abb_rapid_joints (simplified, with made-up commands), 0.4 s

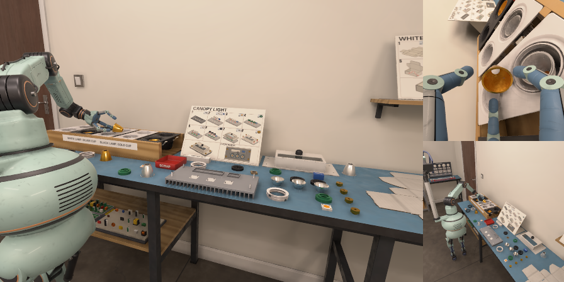R joints 53 60 70 -59 84 -44, 120 -584 939, -89 -30 -34, 32 11 -94, 71, tips 0 -44 147, 38 22 147, -38 22 147. Torso joints 273. Base. Camera -811 461 1150, 29 -93 -22, -95 -30 3
MoveAbsJ [53.2,60.3,69.5,-58.6,84.2,-44.4], v10, fine, tool0;
g_MoveTo 71.3;
Set_thumb [0.0,-44.2,146.5];
Set_index [37.7,21.6,146.9];
Set_middle [-37.5,21.6,146.9];
Set_torso [272.6];
Set_base [0.0,0.0,0.0];

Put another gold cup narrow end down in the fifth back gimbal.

MoveAbsJ [54.4,60.6,71.9,-60.3,81.5,-42.9], v60, fine, tool0;
g_MoveTo 47.1;
Set_thumb [0.0,-32.2,146.5];
Set_index [26.7,15.6,146.9];
Set_middle [-26.5,15.7,146.9];
